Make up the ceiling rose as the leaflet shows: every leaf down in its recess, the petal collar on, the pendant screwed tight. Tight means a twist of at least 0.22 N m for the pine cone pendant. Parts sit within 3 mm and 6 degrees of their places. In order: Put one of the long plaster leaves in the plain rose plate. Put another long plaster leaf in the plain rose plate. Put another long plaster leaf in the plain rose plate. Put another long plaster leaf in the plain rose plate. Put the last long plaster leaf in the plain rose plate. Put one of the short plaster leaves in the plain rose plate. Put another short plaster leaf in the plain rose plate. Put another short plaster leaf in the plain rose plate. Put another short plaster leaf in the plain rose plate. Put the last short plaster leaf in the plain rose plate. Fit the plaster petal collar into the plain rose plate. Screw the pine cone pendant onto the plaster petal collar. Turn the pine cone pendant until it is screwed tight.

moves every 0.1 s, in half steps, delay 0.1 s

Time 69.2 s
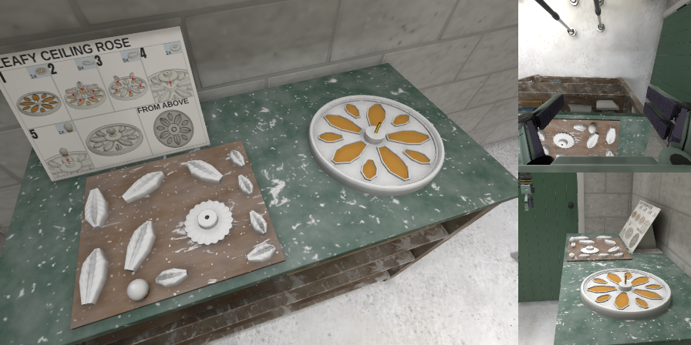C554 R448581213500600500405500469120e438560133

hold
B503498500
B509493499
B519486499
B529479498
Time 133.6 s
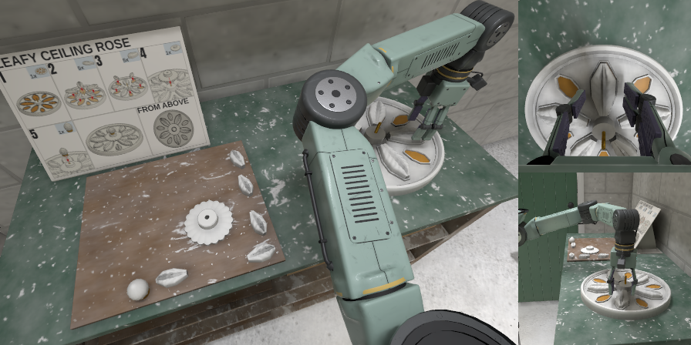C554 R601616374500600500495500400062e522564326

R415460449500524500500
R407484446498528501500
R402494443498530501500
R402500443498530501500
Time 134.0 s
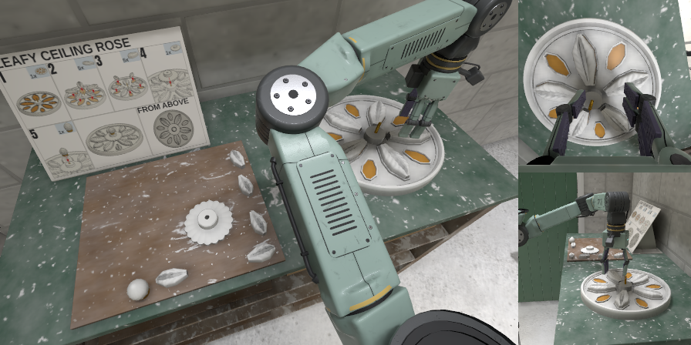C554 R586608365500600501481501402062e508561321

R402502441498530501500
R402502441496530501500
R402500441496530501500
R402500443498530501500
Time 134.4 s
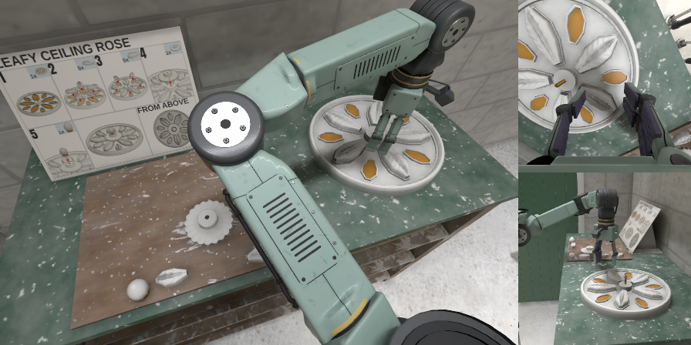C554 R563608351500600501458501409062e483564306

R402502443498530501500
R402502443498530501500e427504410
R402502441498530501500e431500400
R401500439498530501500e439496393
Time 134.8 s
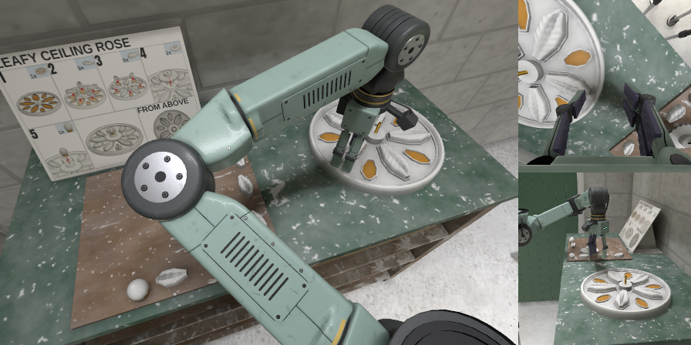C554 R543608340500600501439501420062e467567288

R404500442498530501500e447502393
R402502443499530503500e455498386
R404500442498530501500e463502384
R402502441498530501500e472500379
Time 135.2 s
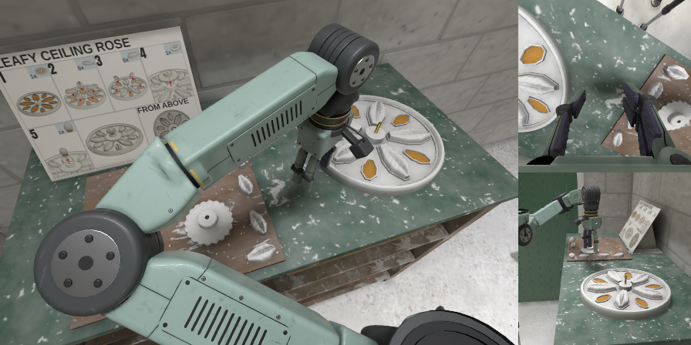C554 R522608327500600501424501435062e457567264

R402508443498528501500e480502378
R410520449498526501500e490498383
R420532454498524501500e494514401
R448538468498516501500
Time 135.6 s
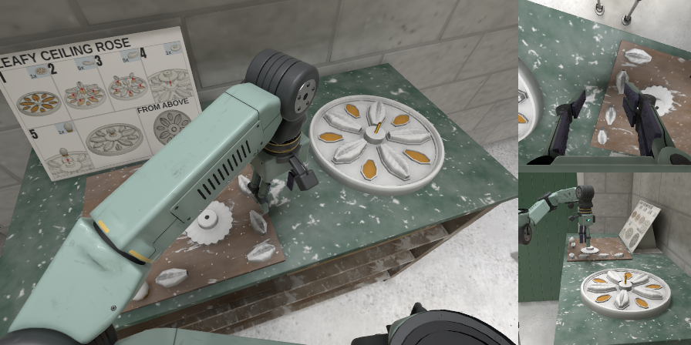C554 R503611316500600500412501452062e454569240

R474536483
R492522496
R497508499501500502500
hold
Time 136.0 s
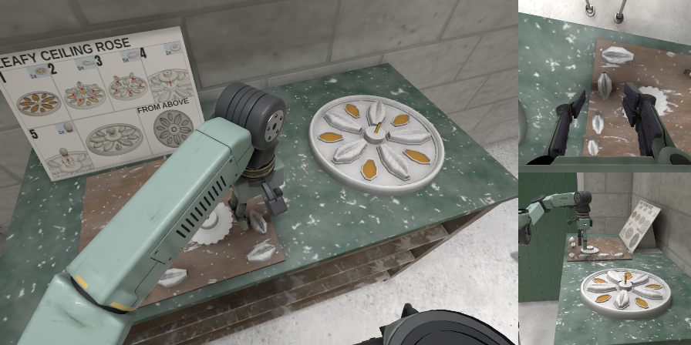C554 R498617313501600500410500456062e453573236

R500500500
R501504502500498500484
R500518500500494500500
R500534500500488500500
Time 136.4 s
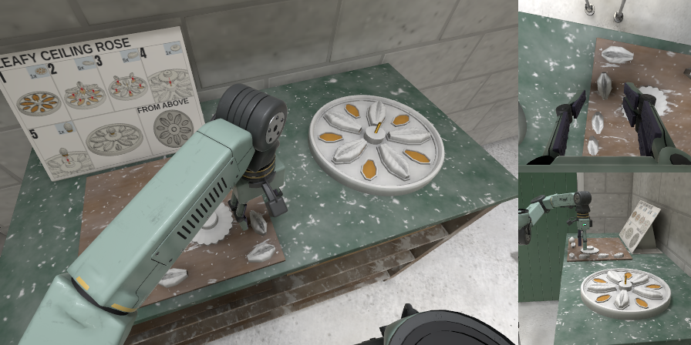C554 R498617313500600500410500456061e453573236

R500544500500490500500
R500548500500494500500
R500538500
R500528500
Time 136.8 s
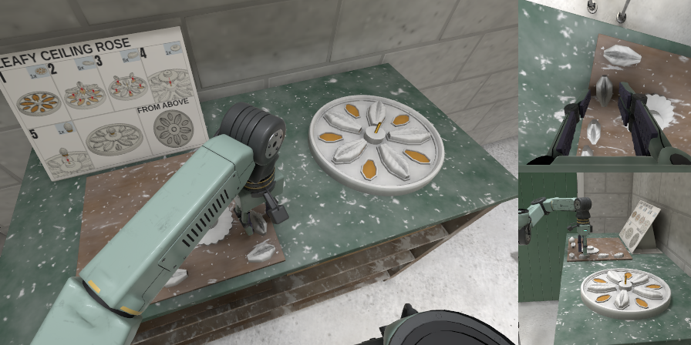C554 R498626313500600500413500450046e452576236

hold
R500506500
hold
hold
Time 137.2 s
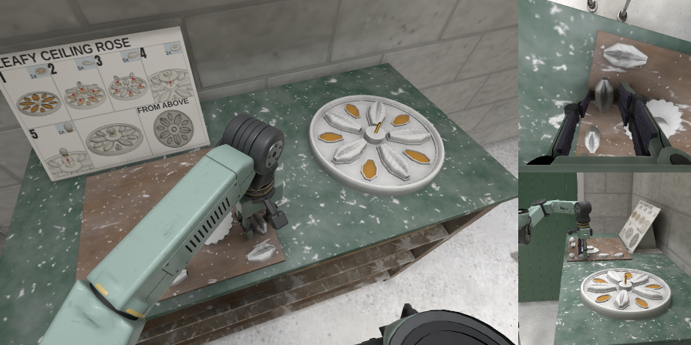C554 R498629313500600500413500450046e452578236

R500498500500500500460
R500498500500500500460
R500500500500500500460
R500500500500500500460
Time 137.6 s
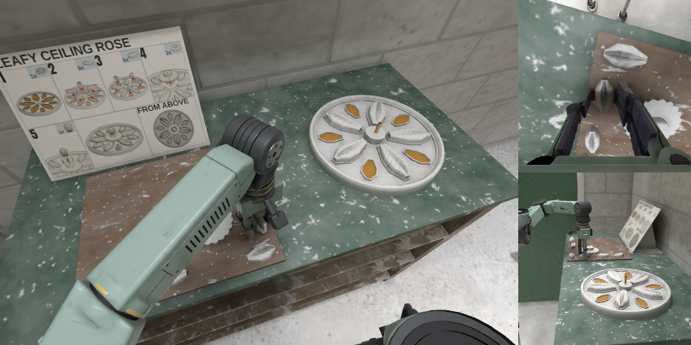C554 R498629313500600500413500450035e452578236

R500500500500500500465
hold
hold
hold
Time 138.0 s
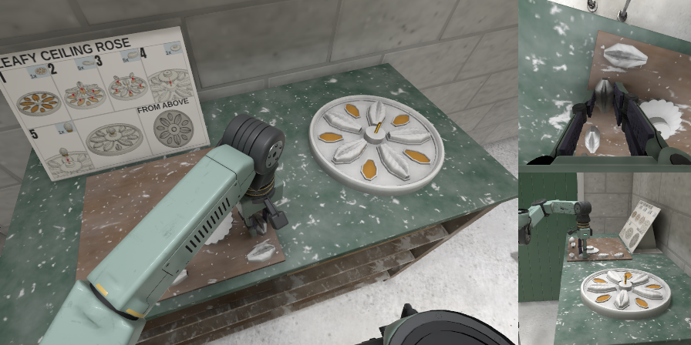C554 R498629313500600500413500450029e452578236

R500496500
R500478500
R503456501
R513428507500502500500
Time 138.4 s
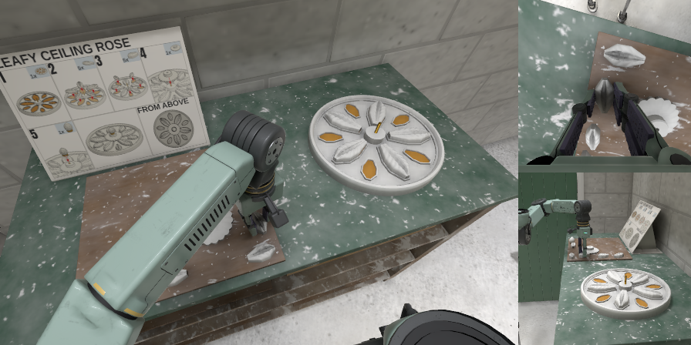C554 R498626313500600500413500450029e452577235

R530414514500506500500e512446532
R555426527498516501500
R577446538498528501500
R590472547500534500500
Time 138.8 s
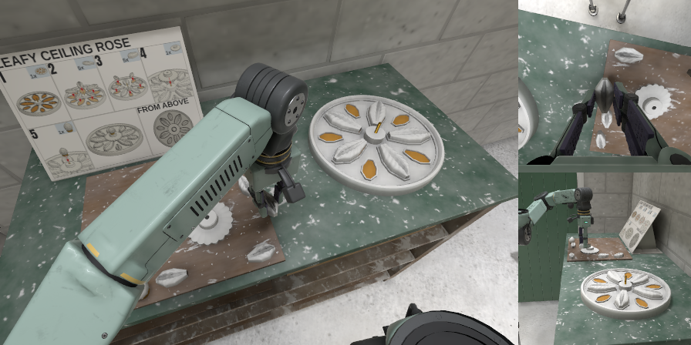C554 R508610318499600500408499460029e455566248

R595488548501536497500
R597496547501536497500e527484605
R600500550500538500500e536480608
R597502549500536500500e543482604
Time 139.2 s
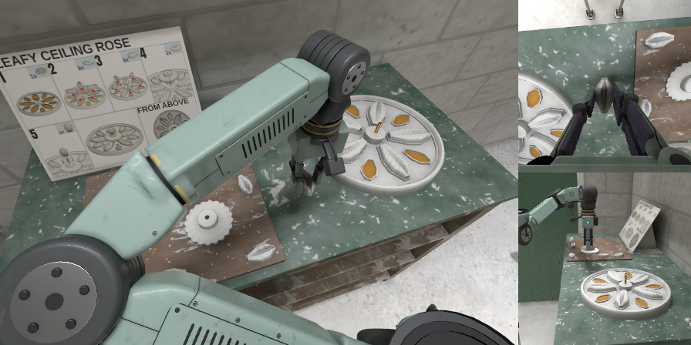C554 R529608328499600499401499486029e461561271

R595500548502536499500
R597500549501536497500
R598502551501536497500
R595508549502536499500
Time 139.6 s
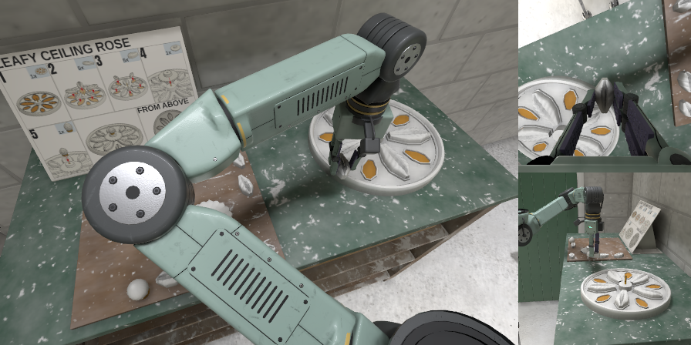C554 R546608337500600499400500508029e469560287

R592518546502536499500
R580536540502528499500
R565552534502520499500
R538554520502512499500
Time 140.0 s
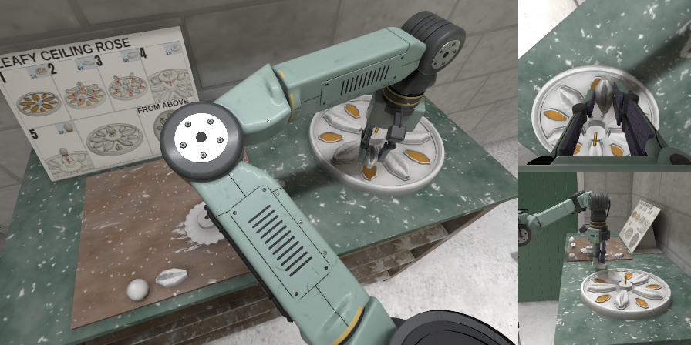C554 R566615347499600500405499532029e485563307

R516546510
R501526502
hold
hold
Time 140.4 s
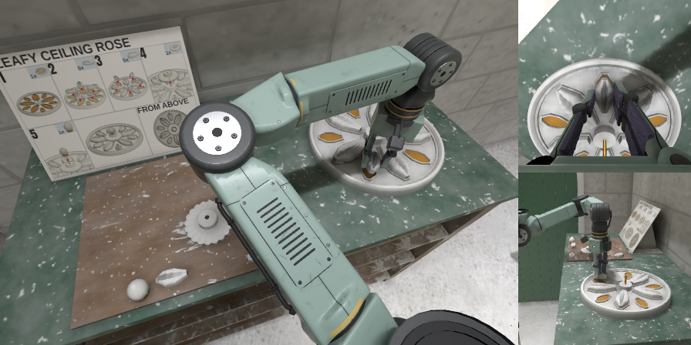C554 R568621348500600500406500534029e486566309

R500500500
R500502500
R500512500e499496498
R500522500e498504501
R500522500e496508501
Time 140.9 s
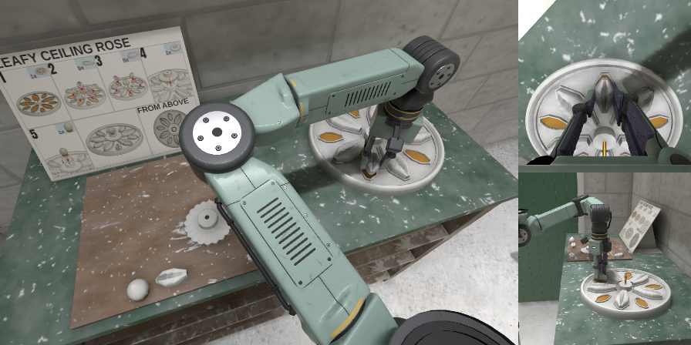C554 R568623348499600500406499534029e486565309

R500518500
R500512500
R500510500
R500506500
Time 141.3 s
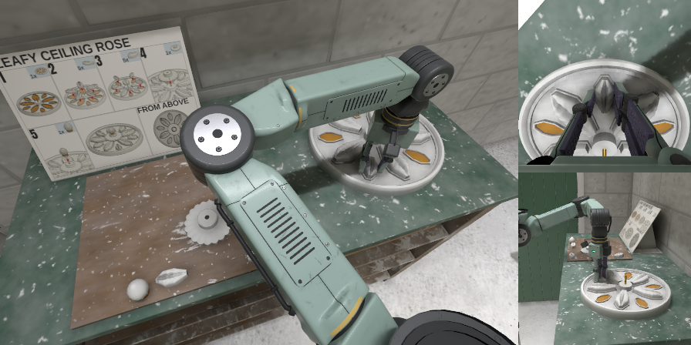C554 R568626348500600500406500534029e486567310

hold
hold
R498502501500500500517
hold
R500502500
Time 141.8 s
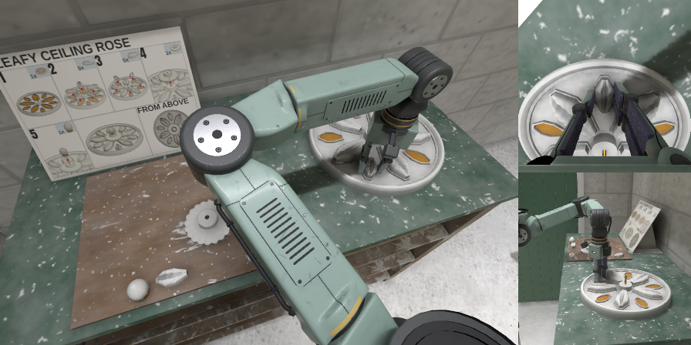C554 R568627348500600500406500534034e486567310

hold
hold
hold
R500488500
R498466501
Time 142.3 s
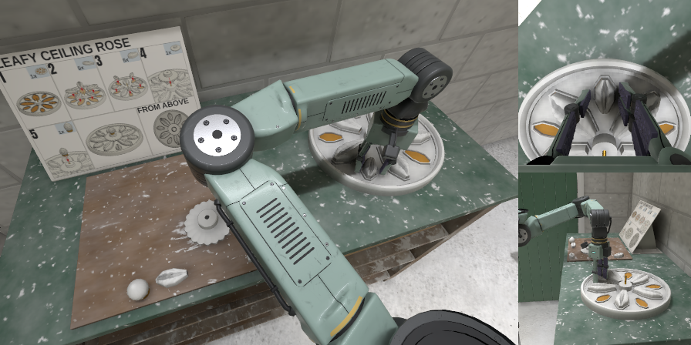C554 R568627348500600500406500534046e486567310

R486440502500498500500
R468422506500494500500
R442428510500486500500
R416446514500476500500
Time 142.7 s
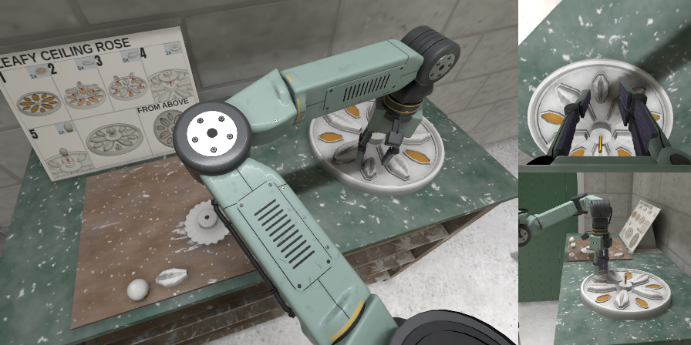C554 R564614349500600501405500531046e483562305

R400472515498468501500
R392488516498464501500
R390496516500464500500
R390500516500464500500e458500442
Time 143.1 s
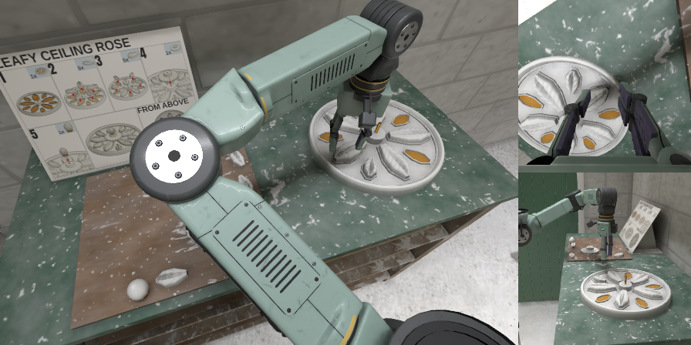C554 R543608352500600500400500509046e473562293

R390500518500464500500
R390500518501462502500
R388500517501462502500
R392502516498464501500
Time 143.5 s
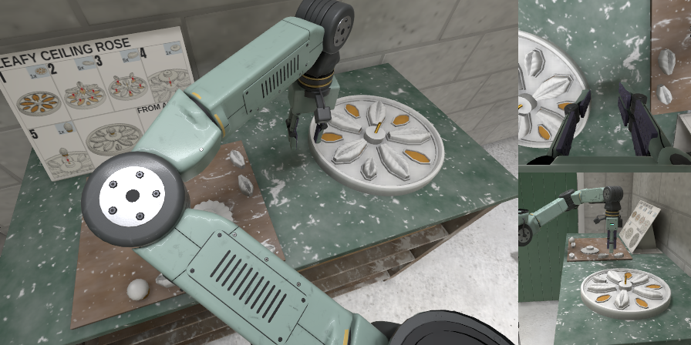C554 R523608355500600500401500486046e467562285

R392502517500464500500
R394504517501464502500
R394512517501466502500
R404526514501470502500
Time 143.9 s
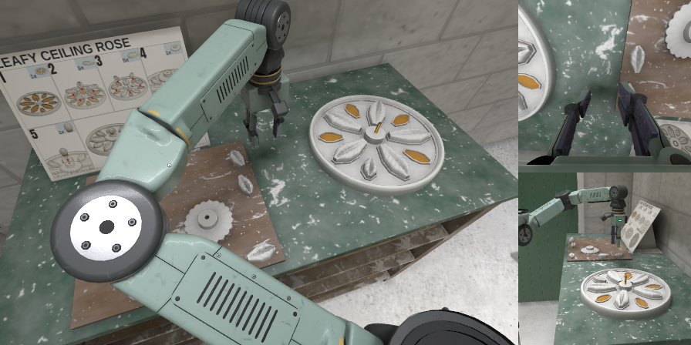C554 R497609359500600500410500457046e462564276

R428536512501478502500
R458540507501488502500
R484530503501496502500
R496516501
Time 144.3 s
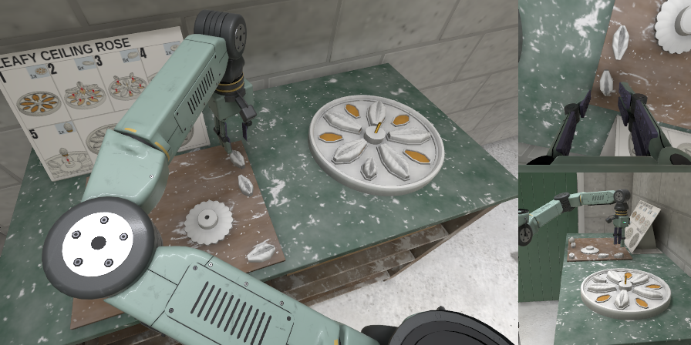C554 R484616361500600500416500445046e460568274

hold
R500500500500500500500
hold
R500508500
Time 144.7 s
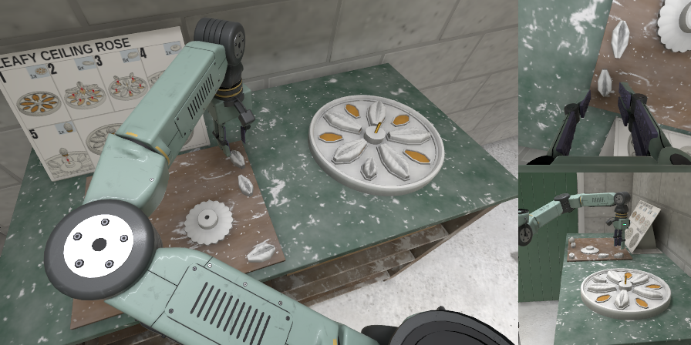C554 R484617361500600500416500445046e460568274

R503526501
R500542500
R500548500
R500544500
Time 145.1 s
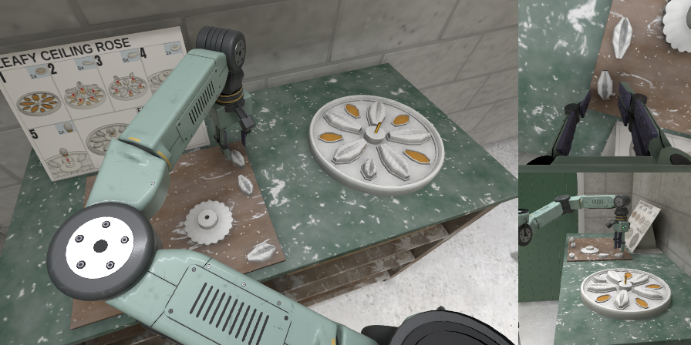C554 R484622361500600500416500445046e459570275

R500532500
R500520500
R500510500
hold
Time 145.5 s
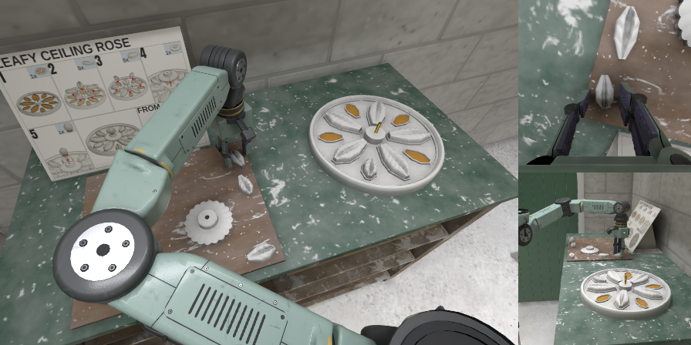C554 R484629361500600500416500445046e458574274

hold
hold
R500500500500500500460
R500500500500500500460
R500500500500500500460
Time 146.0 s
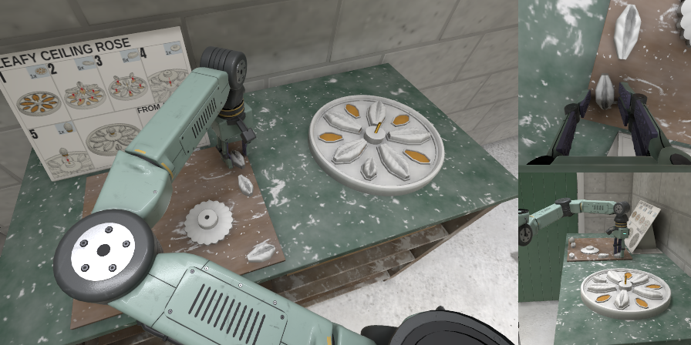C554 R484629361500600500416500445041e458574274

R500500500500500500460
hold
hold
hold
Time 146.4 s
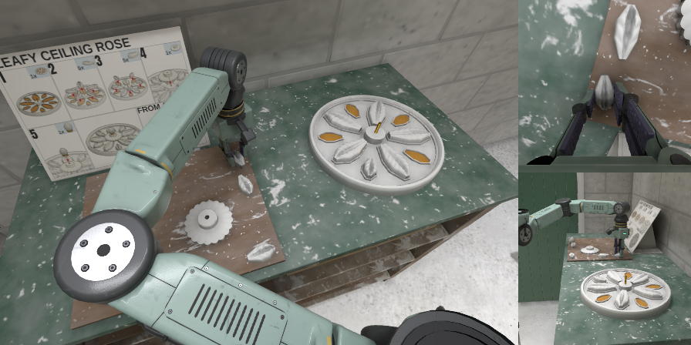C554 R484629361500600500416500445029e458574274

hold
R500486500
R500462500
R509434503
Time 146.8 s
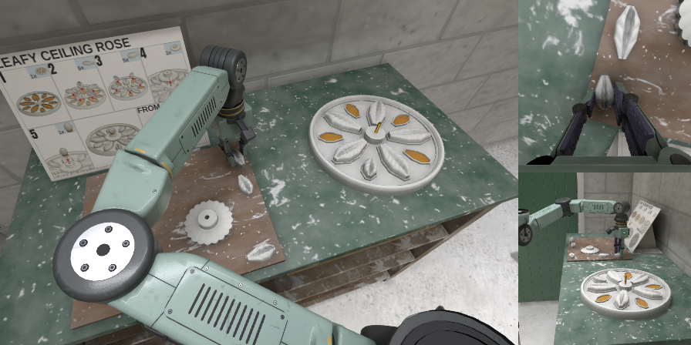C554 R484626361500600500416500445029e459573274

R525414511
R548416525500504500500e530452535
R573434540500508500500
R593464548500510500500
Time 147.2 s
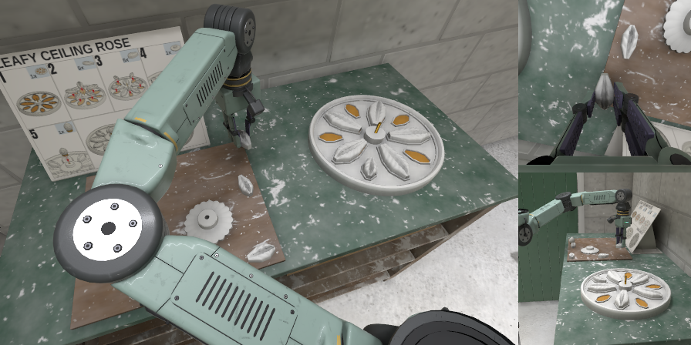C554 R490611364500600500415500447029e462566278

R601486554500510500500
R601496554500510500500
R600500552502510499500
R600500552502510499500
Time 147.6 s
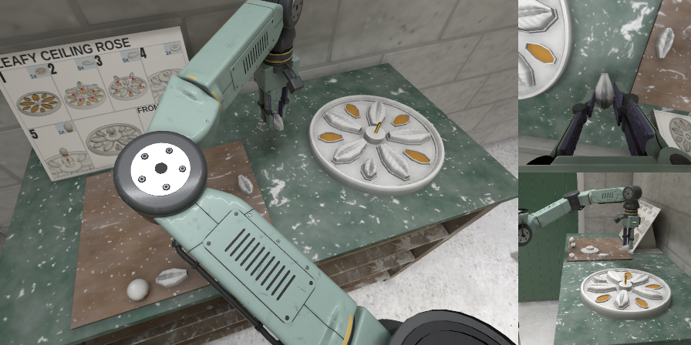C554 R514608377500600499411500454029e475563297

R604500555502512499500
R604500555500512500500
R603500553502510499500
R601500554502510499500
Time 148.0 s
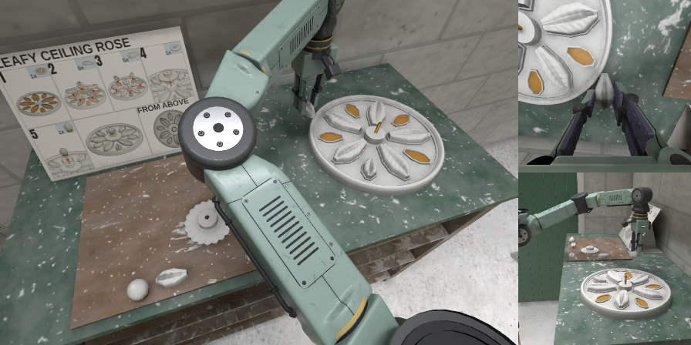C554 R536608388500600499408500461029e491563312

R600502552502510499500
R601504554502510499500
R603508553503512501500
R594522550503510501500
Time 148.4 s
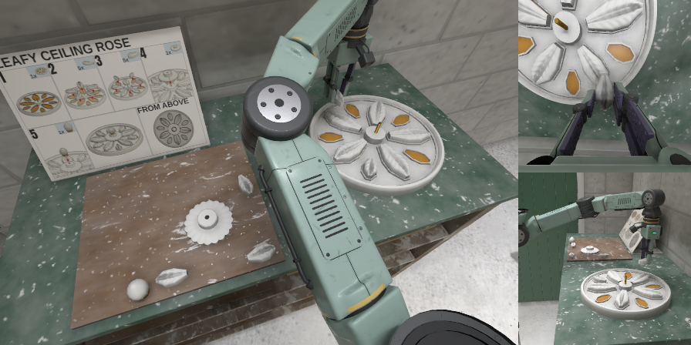C554 R554609398500600499406500467029e505565321

R581544544502508499500
R556556531502504499500
R529554518
R509540508
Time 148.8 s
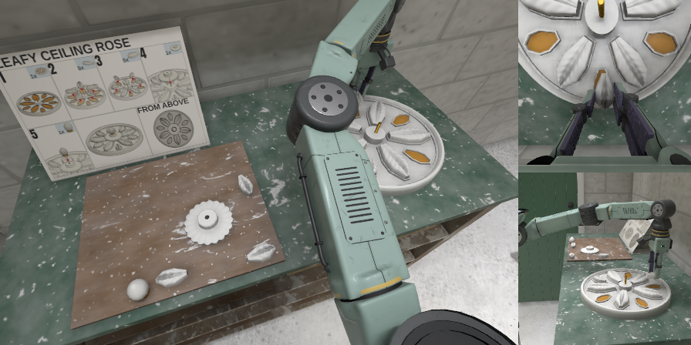C554 R569617405500600499404499472029e523570328

hold
hold
hold
R500500500
R500506500
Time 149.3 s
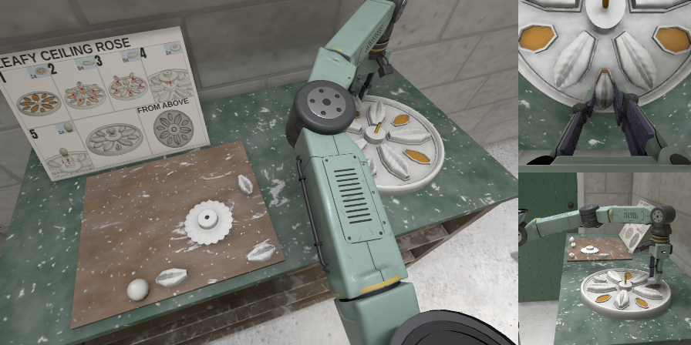C554 R570621406500600500404500472029e523572329

R500518500
R500524500
R500520500
R500514500
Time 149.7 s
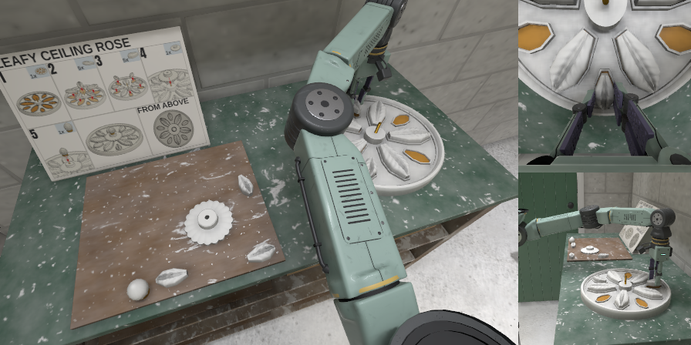C554 R570624406500600500404500472029e523574329

R500512500
R500510500
R500506500
hold
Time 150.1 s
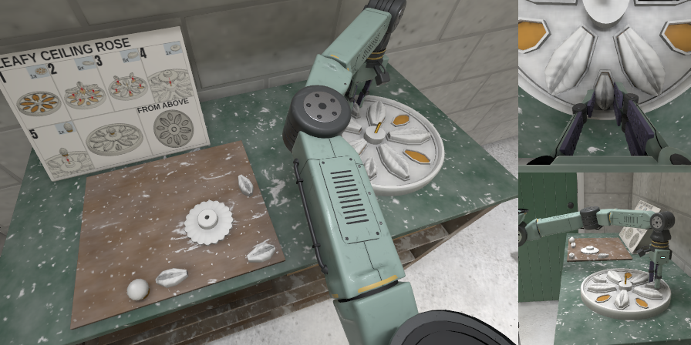C554 R570627406500600500404500472029e522575329

hold
R500502500500502500517
hold
R500502500500500500500
hold
